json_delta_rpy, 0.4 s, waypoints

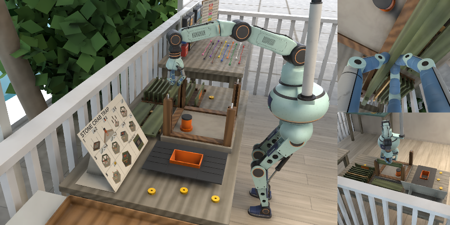R 595 293 264, -6 -2 -100, 100 -1 -6, 5, tips 0 -16 146, 7 6 144, -4 5 145. Base. Camera 206 1875 951, 23 -85 -47, -96 -27 3

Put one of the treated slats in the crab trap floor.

{"arm": {"position": {"x": -0.1, "y": 0.0, "z": -105.3}, "rotation": {"roll": 0.2, "pitch": -0.3, "yaw": 0.0}, "grip": 0.00, "thumb": {"thumb_x": 1.0, "thumb_y": 17.9, "thumb_z": -9.9}, "index": {"index_x": -13.3, "index_y": -8.9, "index_z": -9.9}, "middle": {"middle_x": 12.1, "middle_y": -15.0, "middle_z": -11.0}}, "base": {"forward": 0.0, "left": 0.2, "turn_left": 0.0}}
